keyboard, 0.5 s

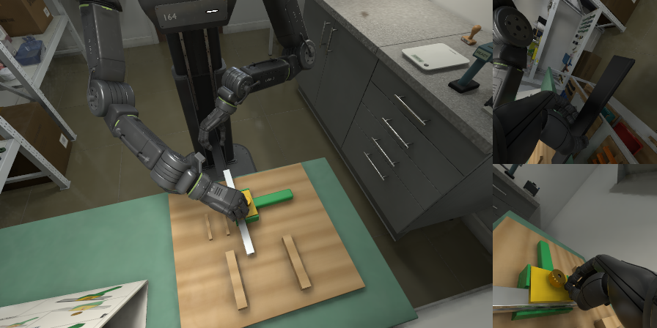R -25 566 285, 33 93 -12, 88 -36 -31, 0, tips 13 40 100, 22 42 104, 4 40 104, -8 35 51, -18 34 46. L -112 583 534, 10 92 -37, 97 0 26, 29, tips 13 -19 104, 18 -60 105, 4 -60 105, -11 -54 102, -23 -56 92. Base. Camera 613, -2 79 61, 100 2 0

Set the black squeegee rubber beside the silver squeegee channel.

R> thumb 1 0 0 L> d12 s39 l1 x15
